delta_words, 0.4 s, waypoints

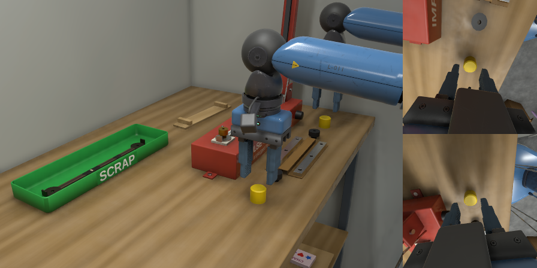R 326 366 1036, 0 100 0, 86 0 -51, 42. L 101 369 672, 0 100 0, 85 0 -53, 42. Camera 428, 0 40 92, 100 1 0

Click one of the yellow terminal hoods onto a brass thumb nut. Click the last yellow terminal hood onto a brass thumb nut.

R right 1 down 37 cw 1 L down 34 tipaway 0
